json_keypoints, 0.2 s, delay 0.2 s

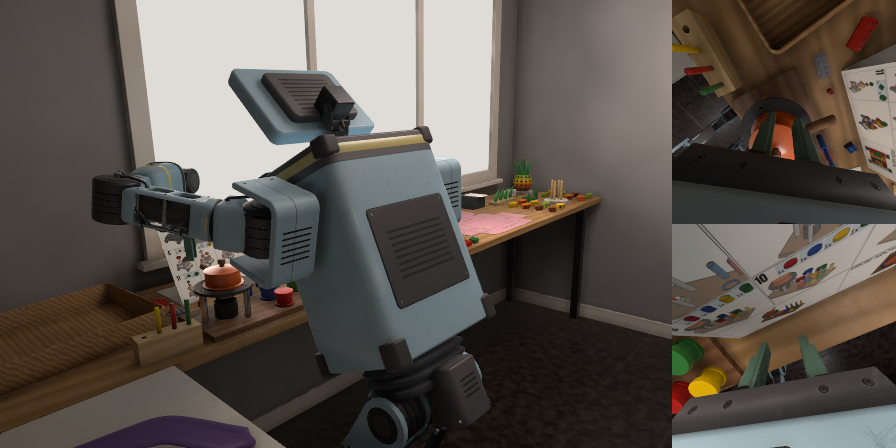R 448 -351 101, 0 0 -100, -24 -97 0, 40. L 526 177 205, -1 -1 -100, 76 -65 0, 24. Base. Camera -740 801 584, 71 -66 -22, -69 -72 -4
{"right": {"points": [448.8, -351.0, 221.5, 455.5, -321.4, 101.5, 441.4, -379.8, 101.4]}, "left": {"points": [527.1, 178.6, 324.6, 543.0, 162.8, 204.6, 509.4, 191.6, 204.5]}, "base": [0.0, 0.0, 0.000]}

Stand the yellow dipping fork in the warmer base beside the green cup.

{"right": {"points": [448.8, -350.9, 221.7, 455.5, -321.4, 101.8, 441.3, -379.8, 101.7]}, "left": {"points": [475.3, 264.2, 312.8, 492.4, 247.7, 192.8, 457.1, 279.1, 192.8]}, "base": [0.0, -0.2, 0.000]}
